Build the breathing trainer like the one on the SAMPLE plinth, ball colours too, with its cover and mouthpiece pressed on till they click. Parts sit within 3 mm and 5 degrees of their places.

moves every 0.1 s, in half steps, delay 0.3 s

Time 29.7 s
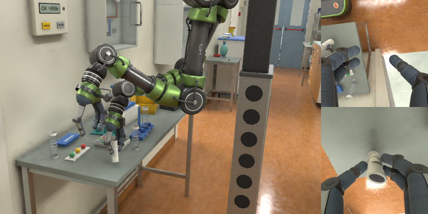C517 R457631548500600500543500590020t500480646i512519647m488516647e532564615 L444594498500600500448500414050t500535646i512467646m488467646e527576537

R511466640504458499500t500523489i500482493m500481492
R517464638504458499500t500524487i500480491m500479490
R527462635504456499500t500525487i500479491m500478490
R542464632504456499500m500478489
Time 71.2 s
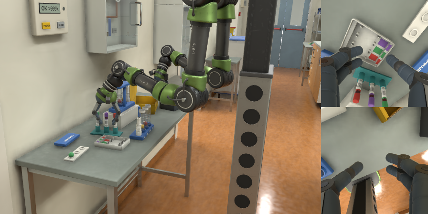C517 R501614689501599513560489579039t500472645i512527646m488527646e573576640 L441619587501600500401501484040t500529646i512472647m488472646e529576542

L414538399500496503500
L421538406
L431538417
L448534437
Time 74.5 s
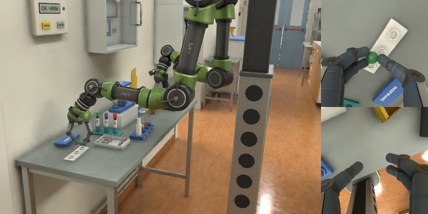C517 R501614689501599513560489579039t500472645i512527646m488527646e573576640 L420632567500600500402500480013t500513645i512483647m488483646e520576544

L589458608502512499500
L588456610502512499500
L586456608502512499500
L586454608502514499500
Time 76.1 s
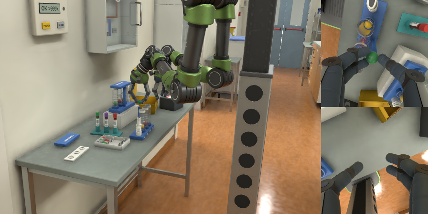C517 R501614690501599513560489579039t500472645i512527646m488527646e573576640 L476606638499600500400499509013t500514645i512484646m488484646e525574559

L506518505
hold
hold
hold
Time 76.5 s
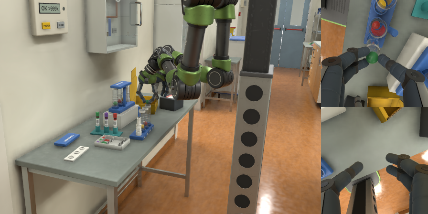C517 R501614690501599513560489579039t500472645i512527646m488527646e573576640 L484610648500600499401500511013t500514645i512484646m488484646e526573565

Lt500494498i500505498m500505498
Lt500498499i500502499m500502499
Lt500501500i500499500m500499500
Lt500502500i500498500m500498500
Lt500503500i500497500m500497500
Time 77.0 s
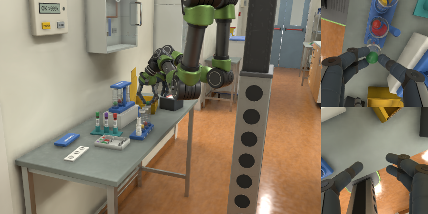C517 R501614690501599513560489579039t500472645i512527646m488527646e573576640 L484611648500600500401500511013t500514645i512484646m488484646e526573565

Lt500504500i500496500m500496500
Lt500514500i500488500m500488500
Lt500521500i500481500m500481500
Lt500526500i500475500m500475500
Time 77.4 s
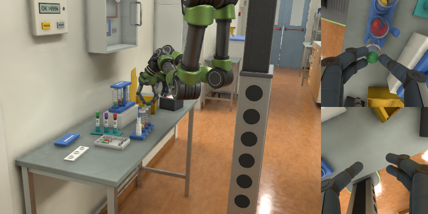C517 R501614690501599513560489579039t500472645i512527646m488527646e573576640 L484611648500600500401500511019t500517645i512481647m488481647e526573565

Lt500524500i500477500m500477500
Li500485500m500485500
hold
hold
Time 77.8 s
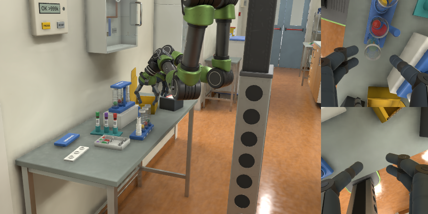C517 R501614690501599513560489579039t500472645i512527646m488527646e573576640 L484611648500600500401500511062t500539646i512461647m488461647e526573565

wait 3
L500498497
L497490495
L487480489
L462476478
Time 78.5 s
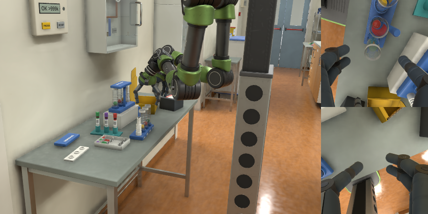C517 R501614690501599513560489579039t500472645i512527646m488527646e573576640 L484611648500600500401500511084t500551646i512450647m488450647e526573565

L435478463500502500500
L409488447
L389494437500504500500
L380500431500504500500
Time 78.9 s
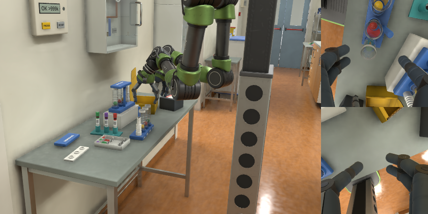C517 R501614690501599513560489579039t500472645i512527646m488527646e573576640 L481609646500600500401500511084t500551646i512450647m488450647e525573565

L376504429501506502500
L376508429501506502500
L379510429501506502500
L379514429
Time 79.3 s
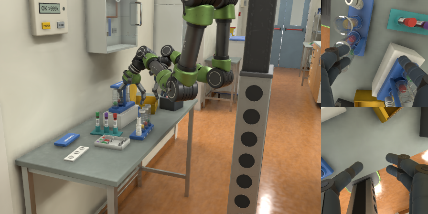C517 R501614690501599513560489579039t500472645i512527646m488527646e573576640 L463608637501600500401501513084t500551646i512450647m488450647e522573562

L379516429500504500500
L376518429500506503500
L377518428500506503500
L377518428500506503500
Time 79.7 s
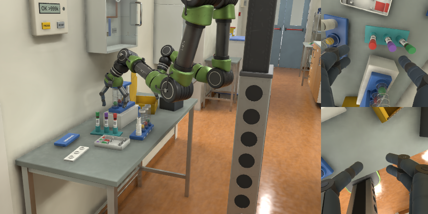C517 R501614690501599513560489579039t500472645i512527646m488527646e573576640 L443610625501600500401501516084t500551646i512450647m488450647e517573559

L379518429
L379520429501504502500
L380528431501506502500
L389548437
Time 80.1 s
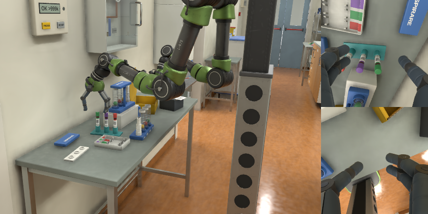C517 R501614689501599513560489579039t500472645i512527646m488527646e573576640 L422613614500600500402500520084t500551646i512450647m488450647e509571559

L405570445501506502500
L431590458
L455596471
L477584485
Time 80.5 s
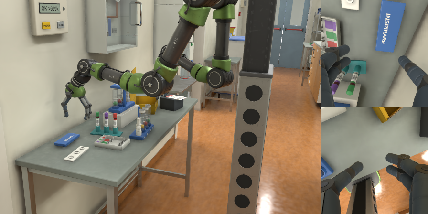C517 R501614689501599513560489579039t500472645i512527646m488527646e573576640 L403619604501600500403500522084t500551646i512450647m488450647e498567559

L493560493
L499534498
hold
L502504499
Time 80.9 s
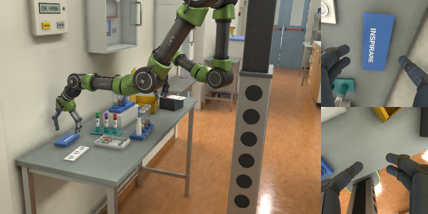C517 R501614689501599513560489579039t500472645i512527646m488527646e573576640 L395634599501600500403500524084t500551646i512450647m488450647e490564559

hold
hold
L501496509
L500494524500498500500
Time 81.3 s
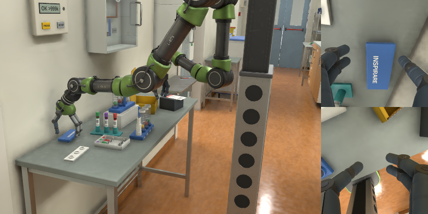C517 R501614689501599513560489579039t500472645i512527646m488527646e573576640 L395637599500600501403500524084t500551646i512450647m488450647e489563559

L501492546497494500500
L501494560497490500500
L498498560
L499502547
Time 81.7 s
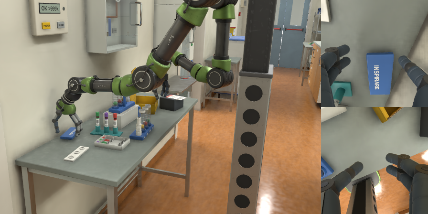C517 R501614689501599513560489579039t500472645i512527646m488527646e573576640 L395636601500600501403500523084t500551646i512450647m488450647e489563560

L498502528
hold
hold
hold
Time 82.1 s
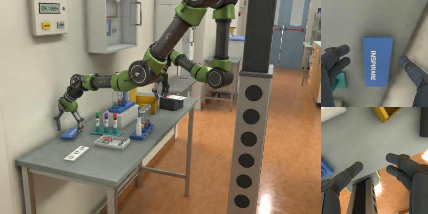C517 R501614690501599513560489579039t500472645i512527646m488527646e573576640 L394637610500600499402500519084t500551646i512450647m488450647e485559566

hold
L500500503501494502500t500496500i500504500m500504500
L497502507503490500500
L496508508503488500500
L497512507502488499500t500497500i500502500m500502500
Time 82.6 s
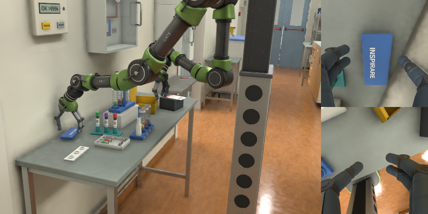C517 R501614689501599513560489579039t500472645i512527646m488527646e573576640 L394637611500600499402500519084t500551646i512450647m488450647e484558567

L498518504t500499500
L501522502t500497500i500502500m500502500
L502524499t500500499i500501500m500501500
L502522499
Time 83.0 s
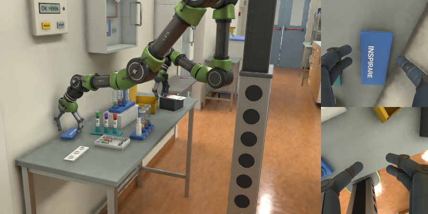C517 R501614689501599513560489579039t500472645i512527646m488527646e573576640 L394638612500600500401500514077t500547646i512454647m488454647e483556568

L502516499t500501500
hold
L502502499
hold
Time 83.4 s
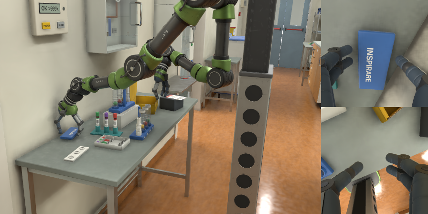C517 R501614689501599513560489579039t500472645i512527646m488527646e573576640 L393642613501600500401501512074t500546645i512455647m488455647e480554570

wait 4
L500498497
hold
hold
hold
Lt500496500i500504500m500504500
L503500498t500495500i500505500m500505500
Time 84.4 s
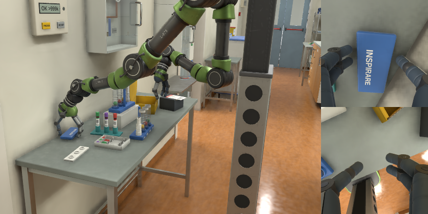C517 R501614689501599513560489579039t500472645i512527646m488527646e573576640 L393643613501600500401500512075t500547646i512455647m488455647e479553571

hold
Lt500495500i500505500m500505500
Lt500495500i500505500m500505500
Lt500495500i500505500m500505500
Lt500495500i500505500m500505500
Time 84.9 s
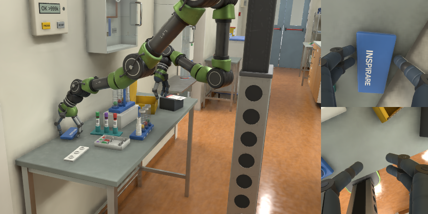C517 R501614689501599513560489579039t500472645i512527646m488527646e573576640 L393644613501600500401500512066t500542646i512459647m488459647e479553571

Lt500495500i500505500m500505500
L502492499t500499500i500501500m500501500
L502480499t500484497i500512498m500512498
L511458495t500468490i500524494m500524494
L526430489t500457481i500534489m500534489
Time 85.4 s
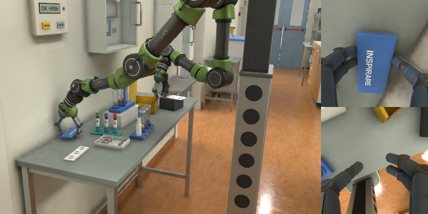C517 R501614689501599513560489579039t500472645i512527646m488527646e573576640 L393644613501600500401500512056t500537646i512464647m488464647e479553571

L553418477t500460482
L583416465500502500500t500460482i500536488m500536488
L611426456500504500500
L627438451499506498500
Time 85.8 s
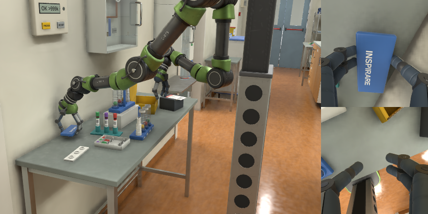C517 R501614690501599513560489579039t500472645i512527646m488527646e573576640 L394638612500600500401500512053t500534645i512464647m488464647e484557568

L634446454499508498500
L637450462
L640450472500506497500
L640448484500506497500
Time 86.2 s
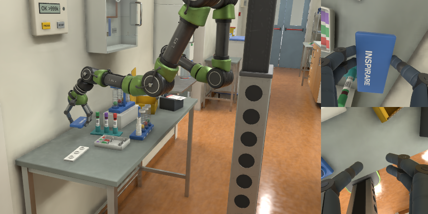C517 R501614689501599513560489579039t500472645i512527646m488527646e573576640 L409626606500600501401500513052t500533644i512464647m488464647e501569559

L640446496500508497500
L639444509
L634446530498506497500
L629448551498506497500
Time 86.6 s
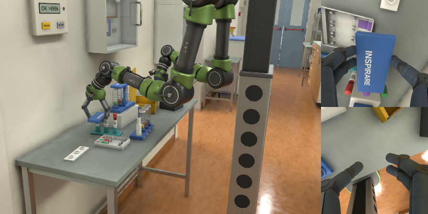C517 R501614689501599513560489579039t500472645i512527646m488527646e573576640 L431618601500600501401500517052t500533644i512464647m488464647e519575549

L617450572498506497500
L606454591500506497500
L595460607500506497500
L588466617500506497500
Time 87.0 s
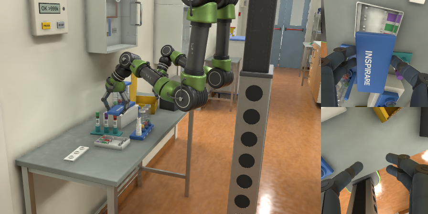C517 R501614689501599513560489579039t500472645i512527646m488527646e573576640 L453609605501600500402501520052t500533644i512464647m488464647e529576543

L578484617500506497500
L569508608
L552526583502504499500
L534536552
